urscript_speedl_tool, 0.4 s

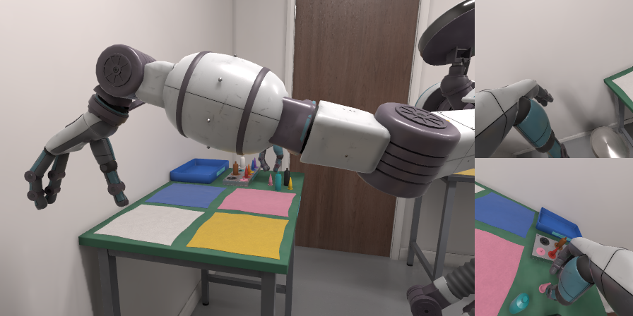R 148 332 1338, 0 100 0, -83 1 56, 24, tips 22 36 153, 30 81 155, 6 81 155. L -288 197 559, 0 100 0, 100 0 -5, 119, tips 21 13 152, 30 -130 154, 6 -130 154. Base. Camera 413, 0 21 98, 100 0 0

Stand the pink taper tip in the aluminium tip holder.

speedl(in_tool([0.002, -0.001, 0.057, 0.02, 0.00, 0.01]), a=5) # right
rq_move(203) # right
set_thumb([0.000, 0.000, 0.000]) # right
set_index([0.000, 0.000, 0.000]) # right
set_middle([0.000, 0.000, 0.000]) # right
speedl(in_tool([0.000, 0.000, 0.000, 0.00, 0.00, 0.00]), a=5) # left
rq_move(0) # left
set_thumb([0.000, 0.000, 0.000]) # left
set_index([0.000, 0.000, 0.000]) # left
set_middle([0.000, 0.000, 0.000]) # left
set_base([0.000, 0.000, 0.000])
